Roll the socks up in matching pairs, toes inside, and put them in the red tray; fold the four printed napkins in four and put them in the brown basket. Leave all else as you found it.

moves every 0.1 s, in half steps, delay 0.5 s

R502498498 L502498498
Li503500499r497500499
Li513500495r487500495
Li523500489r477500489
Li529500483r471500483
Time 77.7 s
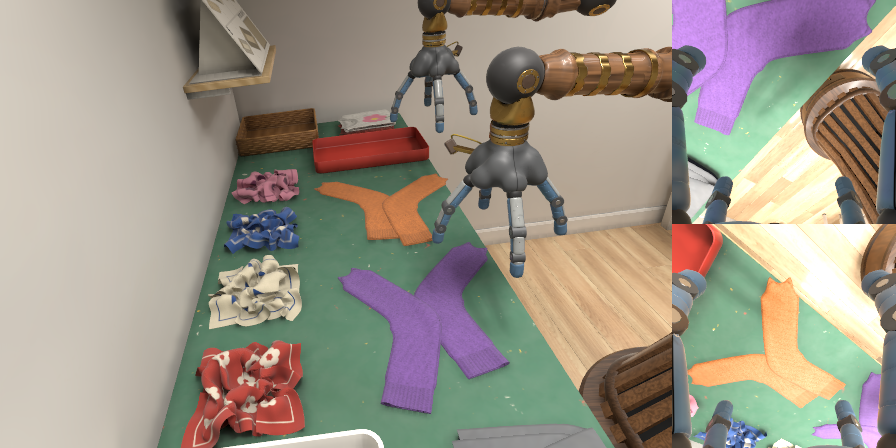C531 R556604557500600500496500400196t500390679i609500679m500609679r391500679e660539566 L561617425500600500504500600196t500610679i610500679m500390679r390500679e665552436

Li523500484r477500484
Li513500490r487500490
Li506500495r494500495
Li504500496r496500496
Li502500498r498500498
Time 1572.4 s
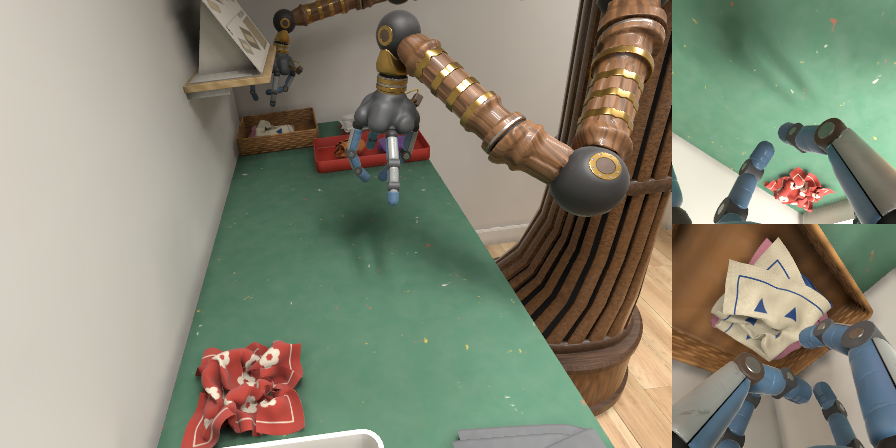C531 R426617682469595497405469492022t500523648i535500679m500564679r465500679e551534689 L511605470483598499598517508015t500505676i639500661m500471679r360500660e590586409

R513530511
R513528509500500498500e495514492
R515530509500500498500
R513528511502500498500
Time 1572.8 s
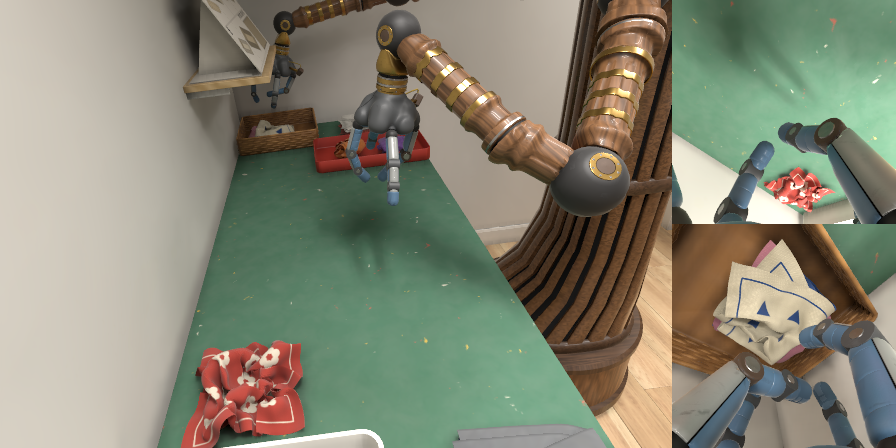C531 R427621684470595497405470492022t500523648i535500679m500564679r465500679e552536689 L511605470483598499598517508015t500505676i639500661m500471679r360500660e590586409

R513530511500500496500
R513530511500500496500
R513530509
R513528507502500498500
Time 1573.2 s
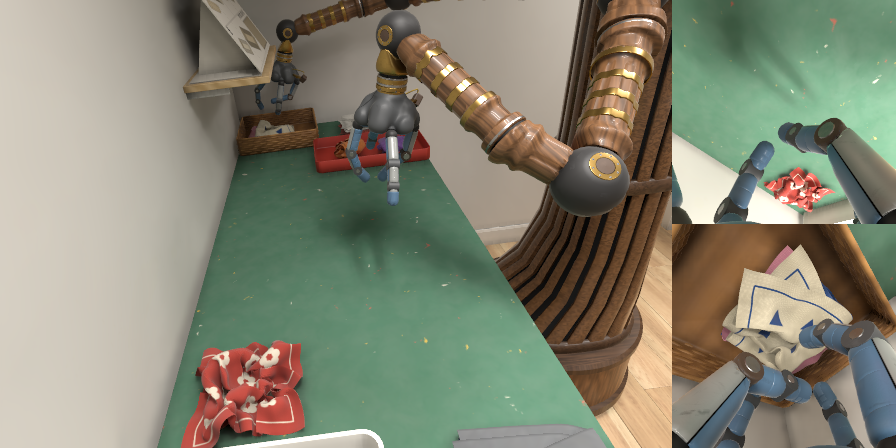C531 R430629686473596497404472492022t500523648i535500679m500564679r465500679e552539689 L511605470483598499598517508015t500505676i639500661m500471679r360500660e589587409

R508514505
hold
hold
hold
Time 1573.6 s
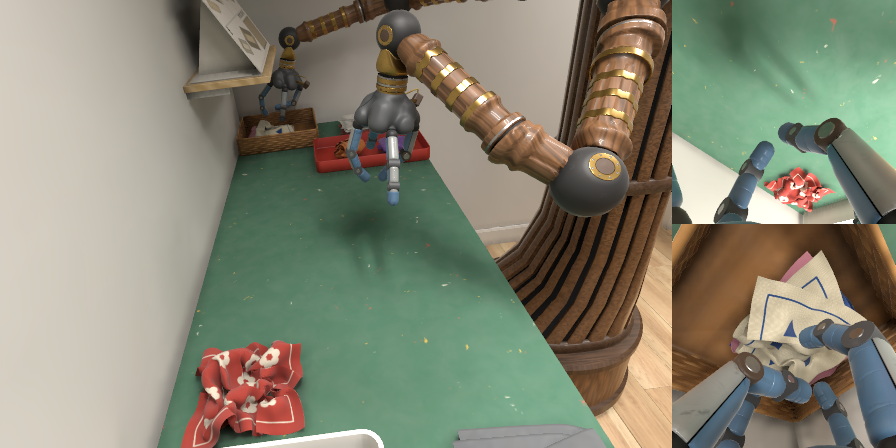C531 R432636689475597497404475492022t500523648i535500679m500564679r465500679e552544689 L511605470483598499598517508015t500505676i639500661m500471679r360500660e589587409

R502508500
R502520502
R502524500
R502522500e487514483
R502522502e485512481
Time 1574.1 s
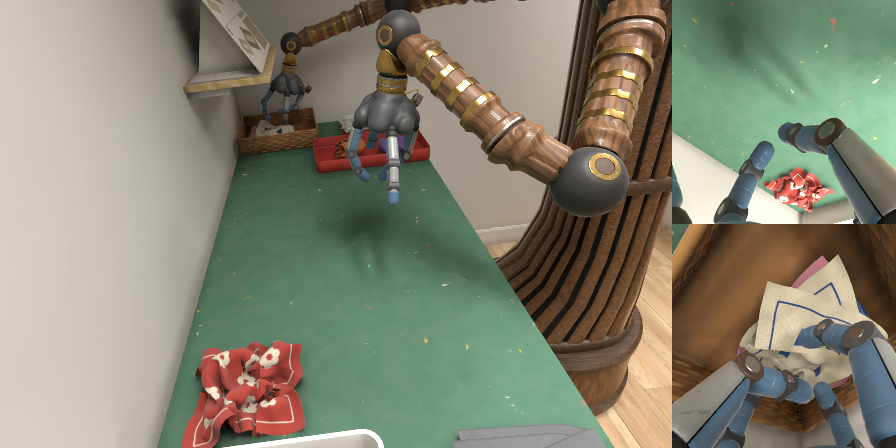C531 R433639690476597498403476492022t500523648i535500679m500564679r465500679e552545688 L511605470483598499598517508015t500505676i639500661m500471679r360500660e589587409

R502522502
R502522502
R500520500
R500512500
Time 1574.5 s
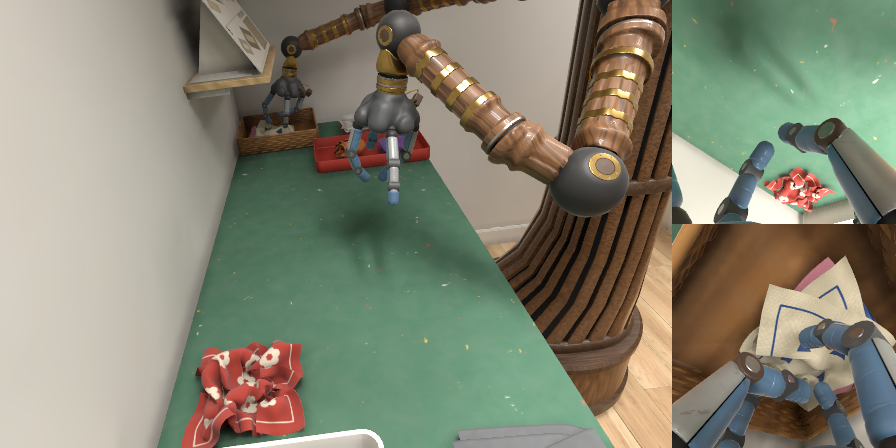C531 R433644690476597498403476492022t500523648i535500679m500564679r465500679e551548687 L511605470483598499598517508015t500505676i639500661m500471679r360500660e589587409

hold
R504496500
hold
hold
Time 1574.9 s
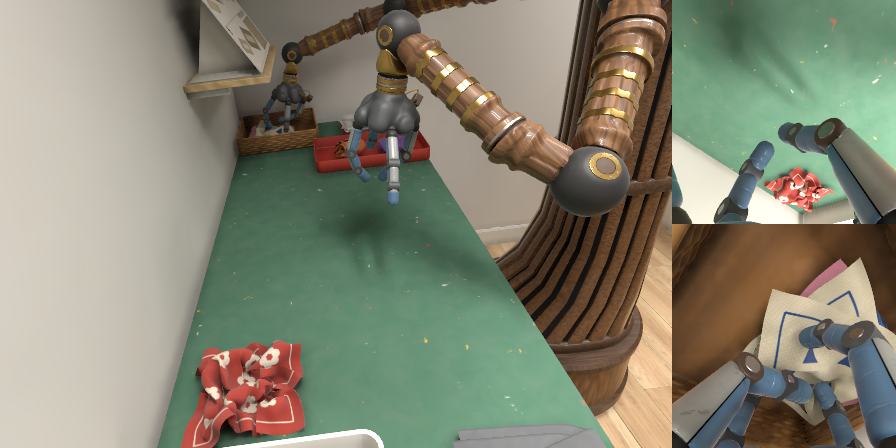C531 R433649691476597498403476492022t500523648i535500679m500564679r465500679e550551685 L511605470483598499598517508015t500505676i639500661m500471679r360500660e590586409

hold
Ri508500499r490500500
hold
Ri509500499
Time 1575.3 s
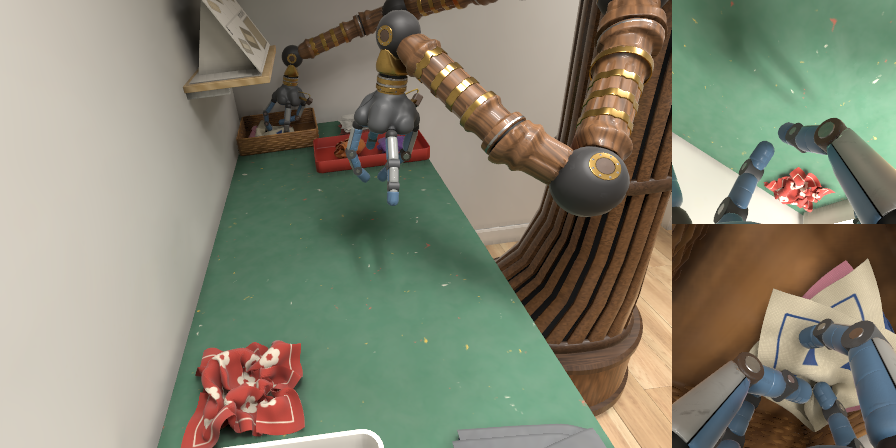C531 R432650691476597498403476492022t500523648i535500679m500564679r465500679e550552684 L511605470483598499598517508015t500505676i639500661m500471679r360500660e590586409

Ri511500500
Ri512500501
Ri512500501
hold
hold
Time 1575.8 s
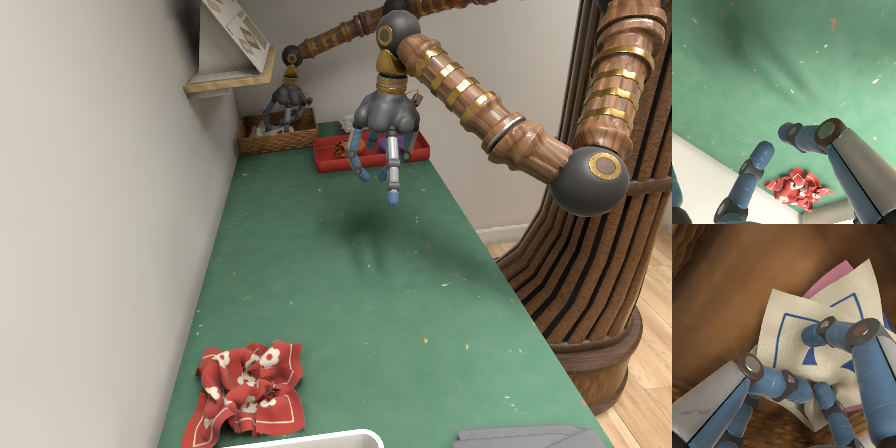C531 R432650691476597498403476492022t500523648i541500678m500564679r458500678e550552684 L511605470483598499598517508015t500505676i639500661m500471679r360500660e590586409

hold
hold
R504500498t500500499
R502502498t500501498
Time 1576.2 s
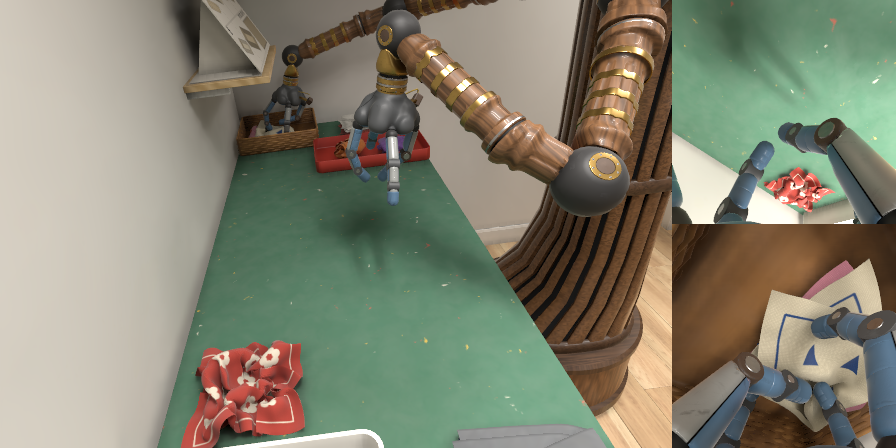C531 R432650691476597498403476492022t500523648i554500679m500564679r456500678e550552684 L511605470483598499598517508015t500505676i639500661m500471679r360500660e590586409

R502502500
R502502498
Rt500500501
Rt500499502
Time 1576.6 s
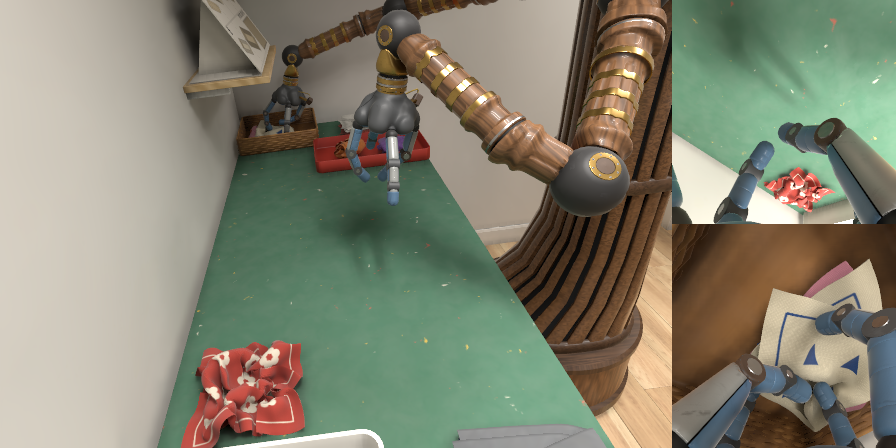C531 R432650691476597498403476492022t500523648i557500679m500564679r455500678e550552684 L511605470483598499598517508015t500505676i639500661m500471679r360500660e590586409

R504498500
hold
hold
hold
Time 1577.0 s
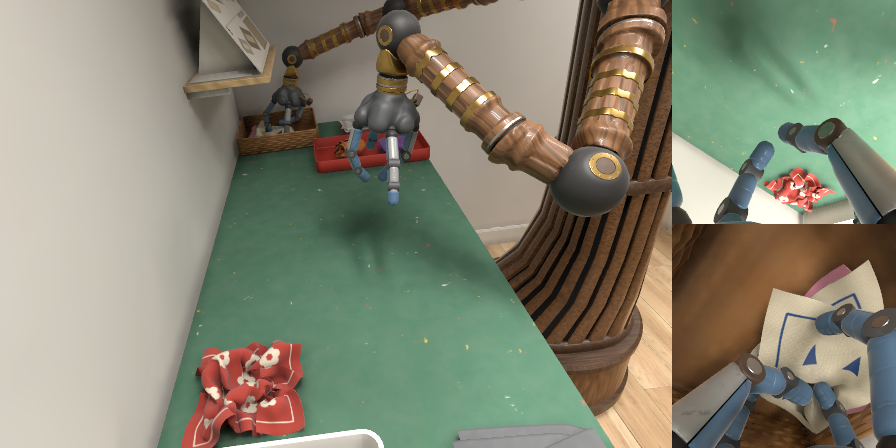C531 R432651691476597498403476492021t500524646i556500679m500564679r455500678e550552684 L511605470483598499598517508015t500505676i639500661m500471679r360500660e590586409

Rt500501498i517500501r492499500
Rt500501497
Ri516500501
Rt500500499i514500499
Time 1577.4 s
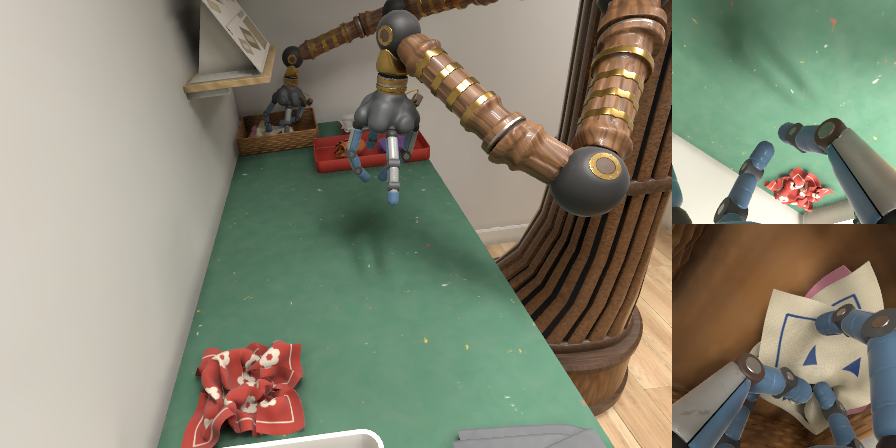C531 R432651691476597498403476492022t500523648i556500679m500564679r455501678e550552684 L511605470483598499598517508015t500505676i639500661m500471679r360500660e590586409

Rt500500501
Rt500499502
Rt500500501
Rt500500497
